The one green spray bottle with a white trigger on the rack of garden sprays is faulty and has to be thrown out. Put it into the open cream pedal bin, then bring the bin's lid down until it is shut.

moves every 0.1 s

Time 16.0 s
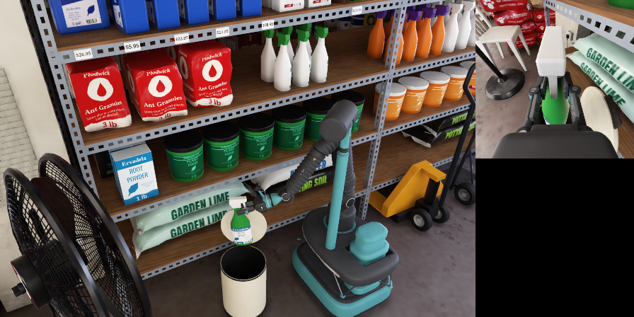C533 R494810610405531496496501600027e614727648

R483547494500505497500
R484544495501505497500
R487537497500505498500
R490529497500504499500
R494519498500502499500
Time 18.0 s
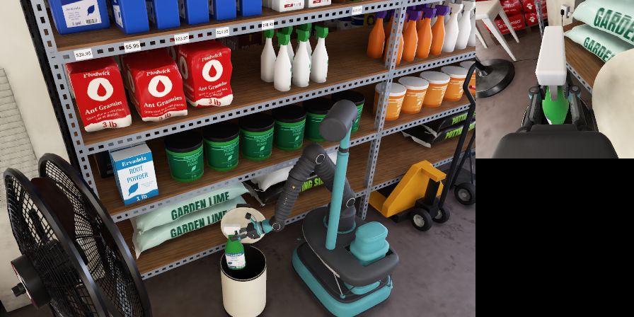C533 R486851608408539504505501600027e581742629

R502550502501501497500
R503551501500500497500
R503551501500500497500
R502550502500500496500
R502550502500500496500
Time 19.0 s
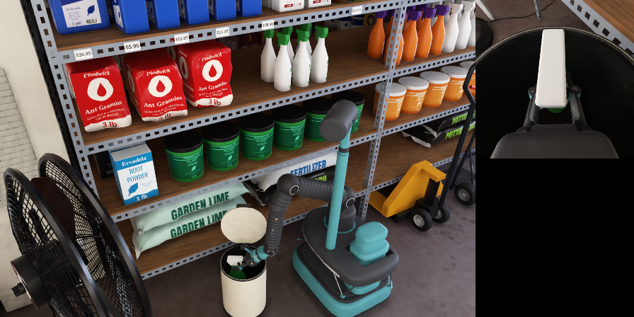C533 R486907608422562505506500600027e553776616

R501534501499500484500
R501527500499499487500
R501522500499499490500
R502516501500500493500
R500508501500500496500
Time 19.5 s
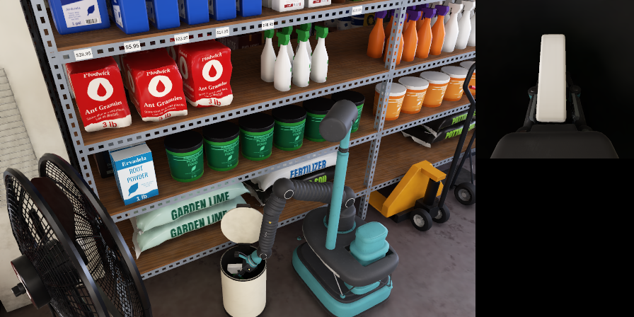C533 R486920609435576504505500600027e547783618

R500502499500500498500
hold
hold
hold
R500502501499500499540
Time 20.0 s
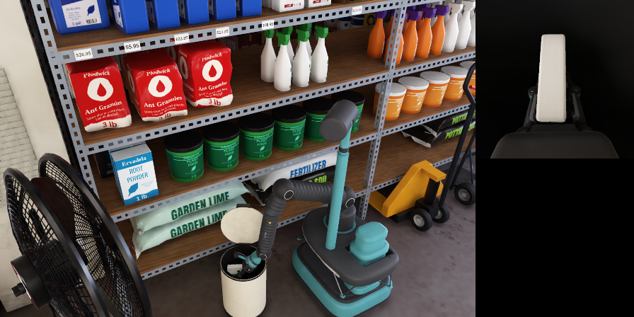C533 R486921608436576504505500600027e547784617

R500502501499500499540
R501502500500500499540
R501502500500500499540
R501502500500500499540
R500502500499500499540
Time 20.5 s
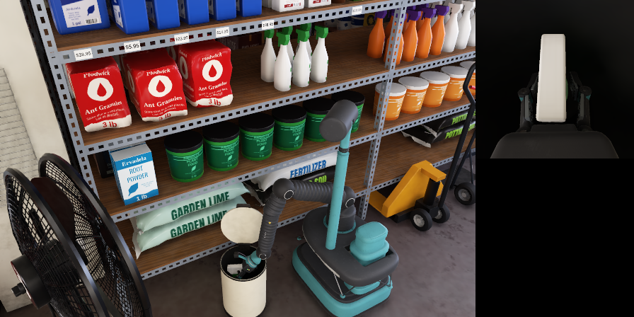C533 R486921608436577504505500600062e547783618

R500502500500500499529
hold
hold
hold
hold
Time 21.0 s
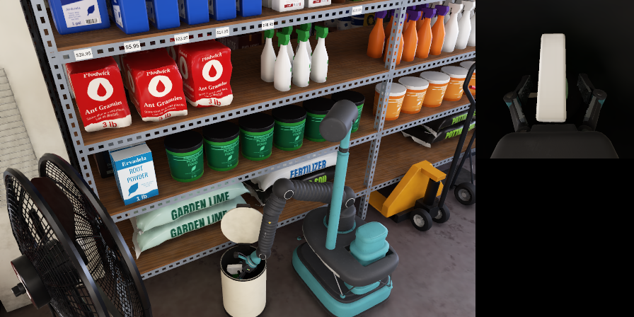C533 R486921608436577504505500600081e547783618

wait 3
R506491500
R512478500
R517463500
R519456500
R518449500501501500500
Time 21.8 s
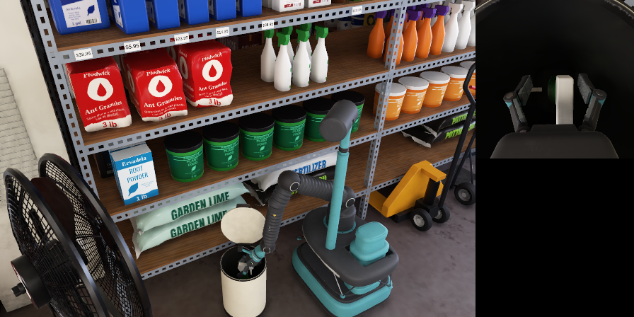C533 R493907608436577503505500600081e555770619

R514446501502502500500
R509444503502503501500
R504444504503504501500
R501444504504505500500
R500444504504505500500
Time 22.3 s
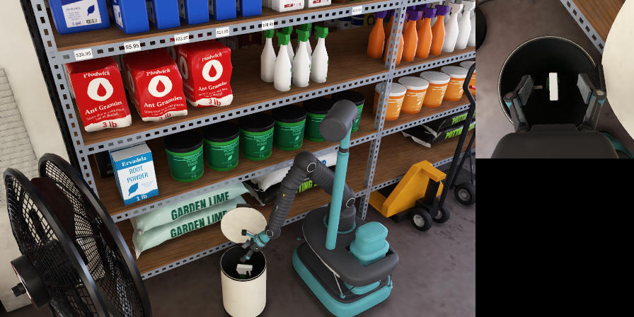C533 R497878610436576510511496599081e573749625

R500443505504505501500
R500443505504504501500
R500444505504504500500
R500444506504505500500
R501444509504505499500
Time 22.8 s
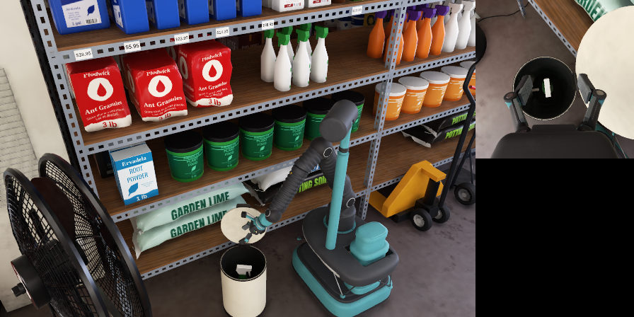C533 R497848612436574520519489598081e592736634

R501445511504505497500
R501447516504506494500
R502451522504506491500
R504461529503506487500
R504473534502506484500
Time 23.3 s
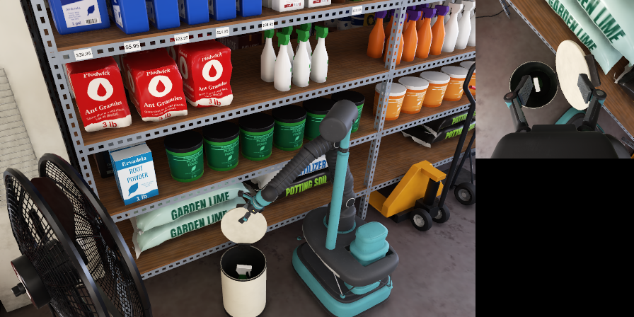C533 R499822622449580531526481595081e604729643

R504486537501505482500
R504497537501504481500
R503510533501504483500
R501520528501503487500
R499526519501502493500
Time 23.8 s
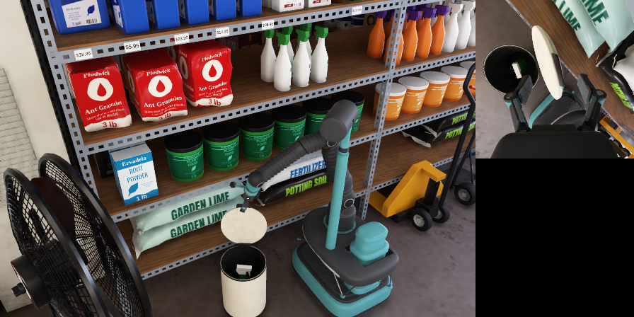C533 R500822640477591534525472593081e598731647

R497527511
R497522505
R499515503500500500500
R500507501
hold
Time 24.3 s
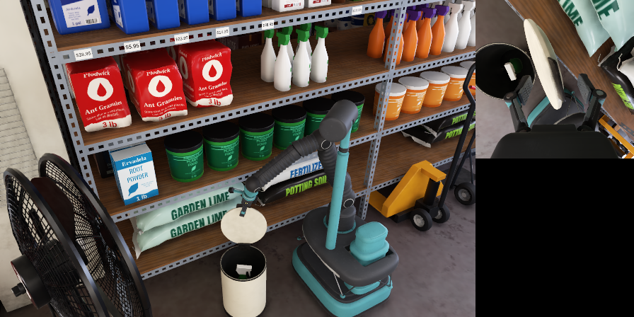C533 R499832643479591535525471592081e593733646

hold
hold
R500499488501500498497
R499500474501500496500
R498503461501500494500
R498506453502501492500
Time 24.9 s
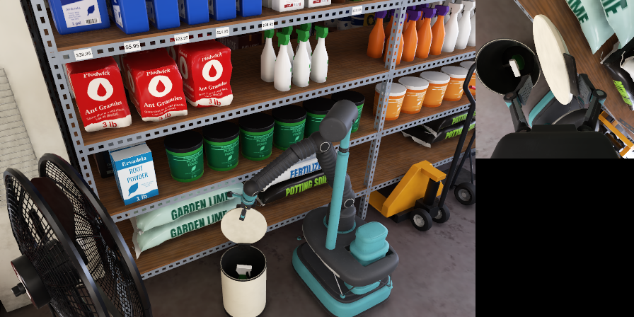C533 R499832633483592536524469592081e589735642

R497511449502501491500
R497516450502501491500
R497521452502501491500
R498526454502501491500
R498533457501501492500
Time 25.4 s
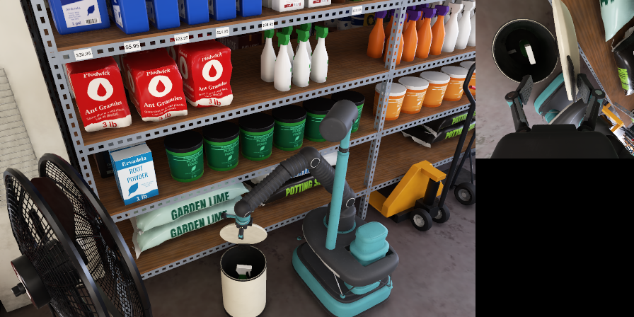C533 R497841607500591540520461590079e574748626

R497536460501501492500
R497540464502501492500
R498543467502502492500
R498544471502502492500
R498545474502502492500
